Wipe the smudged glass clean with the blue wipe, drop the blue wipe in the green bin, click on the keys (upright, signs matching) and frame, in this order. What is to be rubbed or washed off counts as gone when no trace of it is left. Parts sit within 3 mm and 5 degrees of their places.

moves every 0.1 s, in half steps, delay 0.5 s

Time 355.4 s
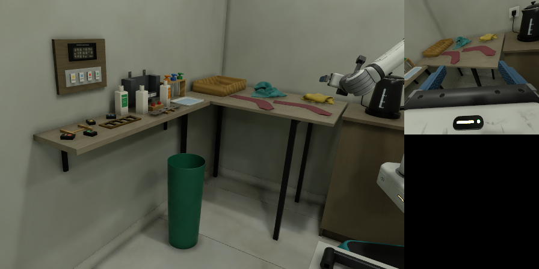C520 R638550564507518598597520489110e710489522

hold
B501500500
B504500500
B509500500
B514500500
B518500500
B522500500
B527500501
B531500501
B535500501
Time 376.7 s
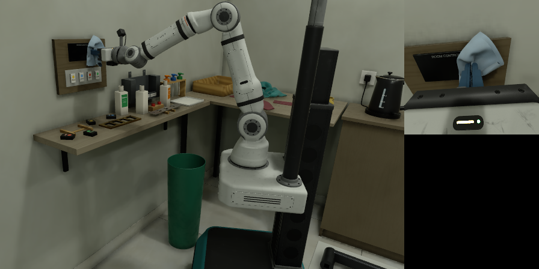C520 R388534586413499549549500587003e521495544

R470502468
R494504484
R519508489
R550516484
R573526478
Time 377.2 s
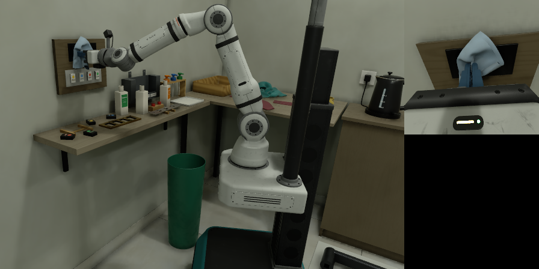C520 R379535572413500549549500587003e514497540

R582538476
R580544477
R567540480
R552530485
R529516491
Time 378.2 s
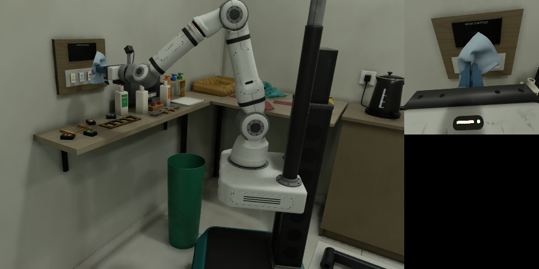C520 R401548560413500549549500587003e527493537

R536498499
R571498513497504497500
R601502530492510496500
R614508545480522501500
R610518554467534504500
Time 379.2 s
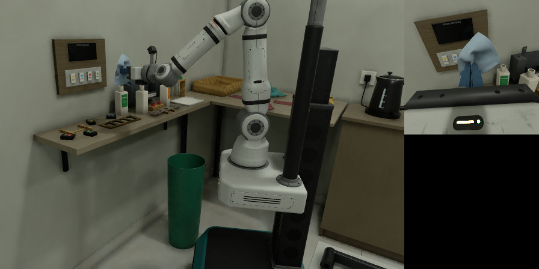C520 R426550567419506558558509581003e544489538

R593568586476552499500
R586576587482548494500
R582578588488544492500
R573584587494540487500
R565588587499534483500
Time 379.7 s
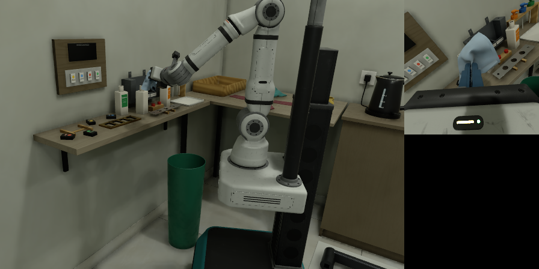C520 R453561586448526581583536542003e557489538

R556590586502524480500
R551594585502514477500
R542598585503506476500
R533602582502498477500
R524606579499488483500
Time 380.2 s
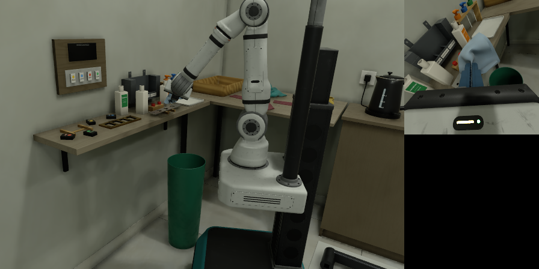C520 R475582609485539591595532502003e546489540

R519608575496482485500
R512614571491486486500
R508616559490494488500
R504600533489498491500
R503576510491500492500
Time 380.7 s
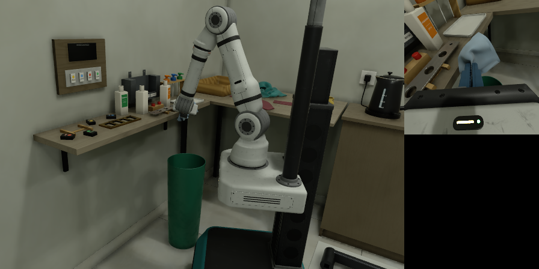C520 R486605630499538593599515495003e518497558

R501546502495500494500
R500524500
R500508500
hold
hold
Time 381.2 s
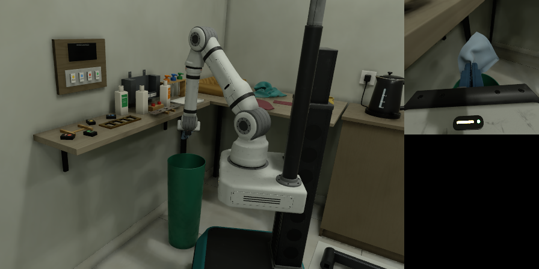C520 R489636646496545589600502504003e503516584

hold
R502500499500500500537
hold
hold
hold
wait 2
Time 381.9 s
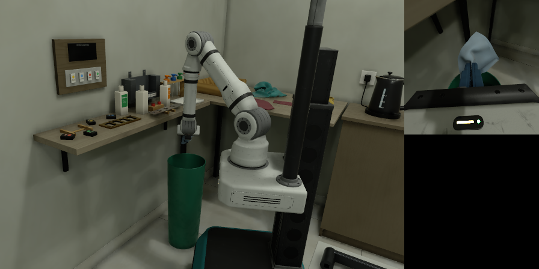C520 R489640646497547588600500504003e499521587

hold
hold
R500494494
R500484484
R496462461
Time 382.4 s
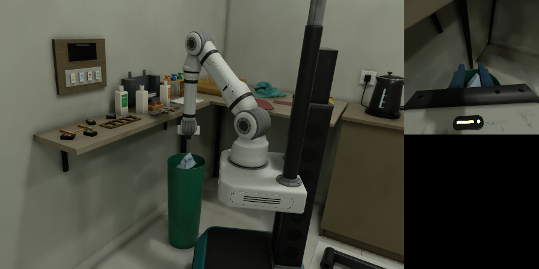C520 R489641646497547588600500504028e499521587

R490438435
R482420416499502498500
R471416409496504498500
R460418408494502500500
R450420409494500500500
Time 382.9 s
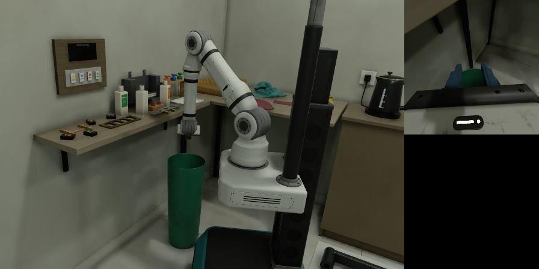C520 R489639645497547588600500503040e499520586

R441424411494498500500
R431428415494496500500
R422432417493492498500
R413436419493488498500
R409440423494486500500
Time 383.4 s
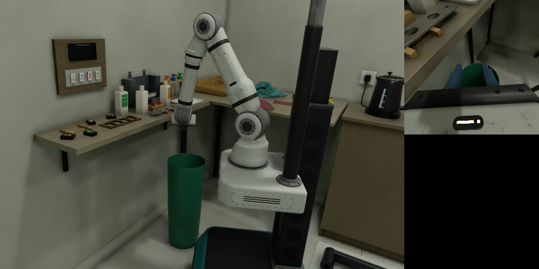C520 R483619623498549587600500502040e509502560

R401446426494484500500
R394452430494482500500
R388458432494478500500
R383466436493474498500
R379472440493472498500
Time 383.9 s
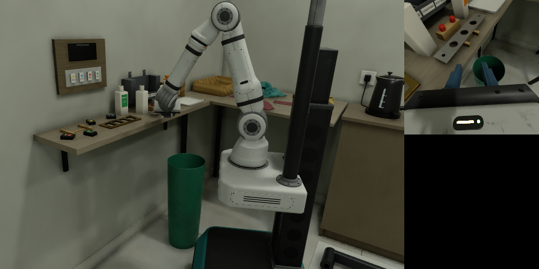C520 R466602601495553584600499507040e522494543

R373482445494470500500
R369494450494466500500
R370510460493466498500
R371528470493468498500
R386548486494474500500
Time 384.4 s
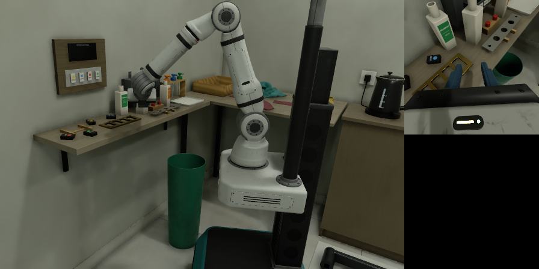C520 R436588579480559578597499526040e519495537

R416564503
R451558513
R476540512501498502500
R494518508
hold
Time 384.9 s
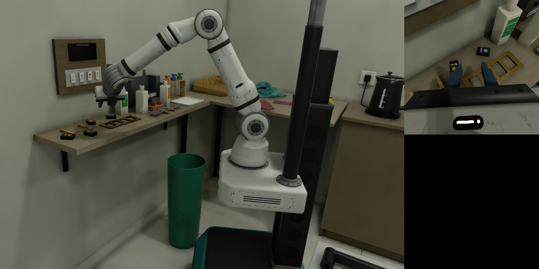C520 R401588567460564566585499552040e504503535

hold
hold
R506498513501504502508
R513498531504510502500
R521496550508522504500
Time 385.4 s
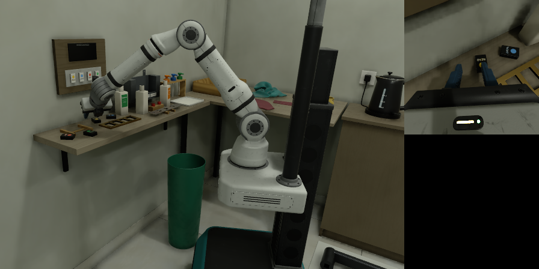C520 R389599568456564563582500558040e492511535

R526496559511530507500
R517500546508522506500
R508502525505512503500
R503502510
hold
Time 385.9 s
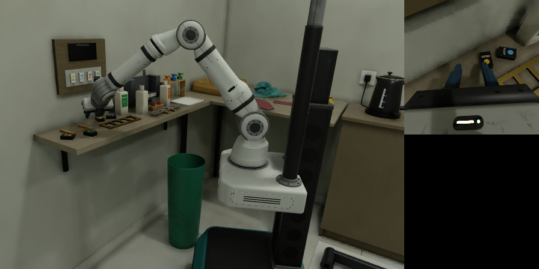C520 R390599571458563565584500555046e492511536

hold
hold
R502500499499494498492
R500498497495486497500
R500496497491476495500
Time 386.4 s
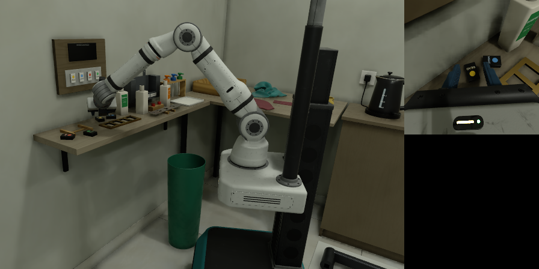C520 R393600581467557575591500540048e489513538

R500498497491470495500
R502498496492476496500
R500498497495484497500
hold
hold
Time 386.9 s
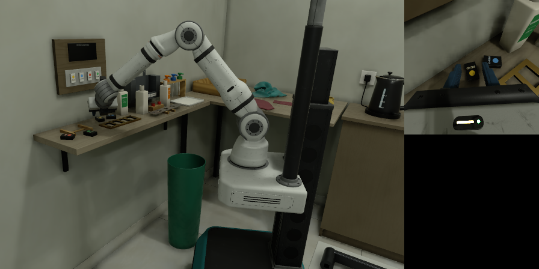C520 R394600581464559572589500545043e490512539

R500500497500498500500
hold
hold
R497508505498496501500
R492516509498492501500
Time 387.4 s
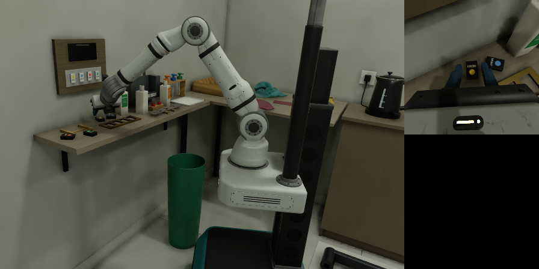C520 R394599580454564561580500561040e496508541

R492520509500490500500
R497520505500492500500
R500514503
R498508501500498500476
hold
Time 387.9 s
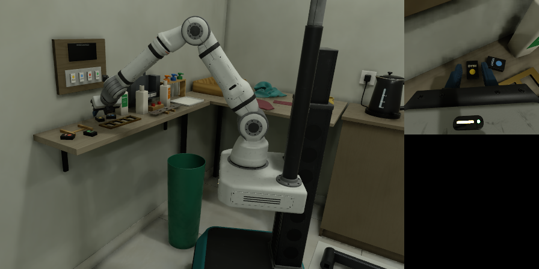C520 R393600581452564559578500563040e496507542

hold
hold
hold
hold
R500498500
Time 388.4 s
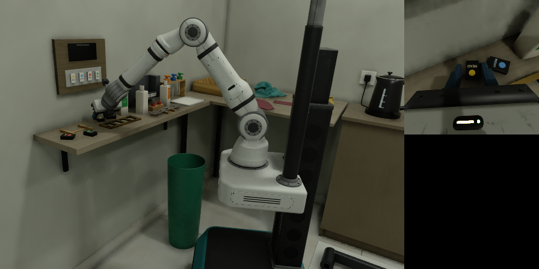C520 R392604582449564557575500567040e494509543

R503486497
R505470493498504501500
R505460488486516509500
R501456483473530520500
R500462484468540527500
R497468484468542527500
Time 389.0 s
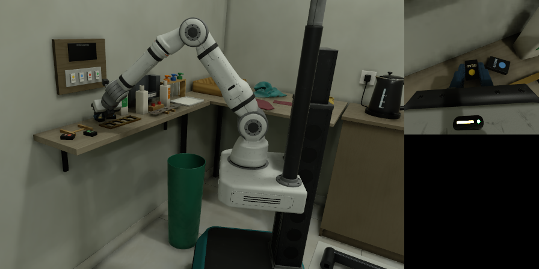C520 R392604582449564557575500567027e494509543

R496476483467542525500
R496474483467542525500
R496474483467540525500
R495474481467540525500
R495474481467542525500
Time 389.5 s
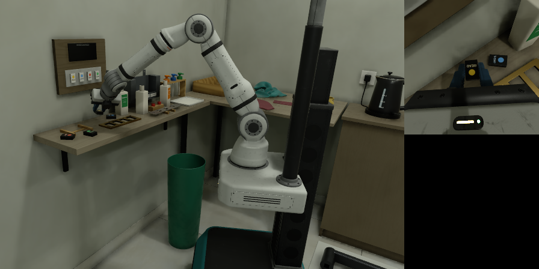C520 R393594578452567556585520549027e499505542

R495476481467542525500
R496476483468542527500
R496474483466542528500
R495474481465542527500
R494474484467540525500
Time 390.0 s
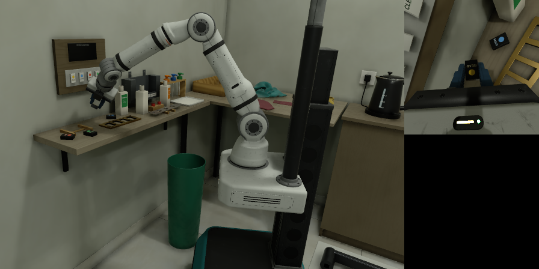C520 R392588574456573552586550503027e501504541

R494474484467540525500
R496474483467542525500
R495474481467542525500
R493474482467542525500
R494472484467542525500
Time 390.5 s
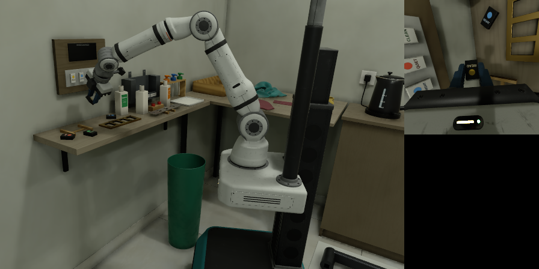C520 R390581568456578545562562453027e503503540

R494472484467542525500
R494472484467542525500
R493472485467542525500
R491472486468542527500
R491472486469542526500
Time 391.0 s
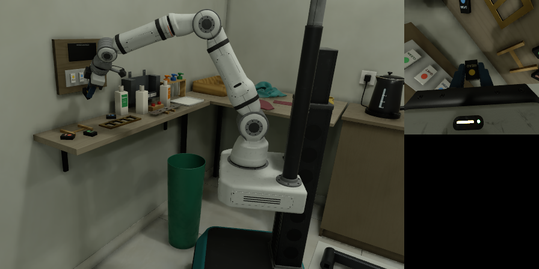C520 R389574563453580537522552417027e505501540

R484470490470540523500
R478470495473534520500
R474482503485520513500
R476494509
R484500509
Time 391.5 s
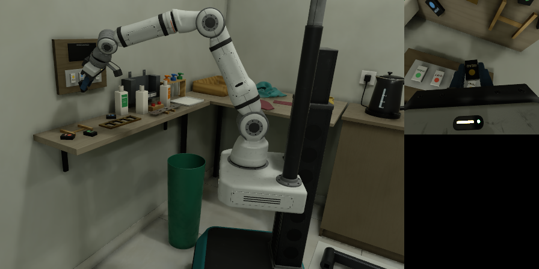C520 R387566559447578532476522406027e508500539

R492498506500500500500
hold
hold
hold
hold
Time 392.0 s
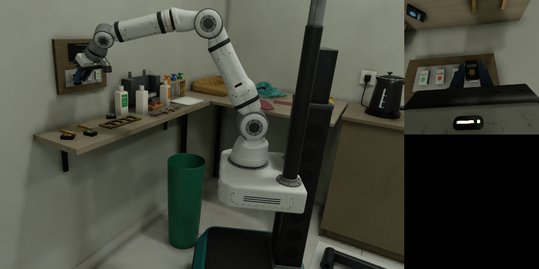C520 R381561559444577531452500413027e506501539

R497500500
R494500500498502501500
R493498501
R491498502
R491500505
R491500505
R491498508
